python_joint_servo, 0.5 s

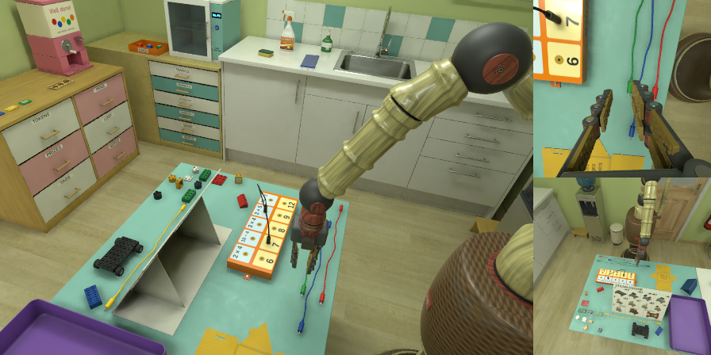R joints -9 24 33 95 -11 28 -84, 567 58 118, 2 -9 -100, -98 -21 0, 30. Torso joints 258. Base. Camera 486 689 887, 25 -76 -60, -93 -36 6
arm.servo_j([-0.153, 0.416, 0.570, 1.664, -0.192, 0.485, -1.458])
arm.gripper.move(0.030)
torso.move(0.258)
base.move(0.000, 0.000, 0.000)

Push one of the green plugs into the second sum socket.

arm.servo_j([-0.036, 0.438, 0.621, 1.664, 0.411, 0.455, -1.964])
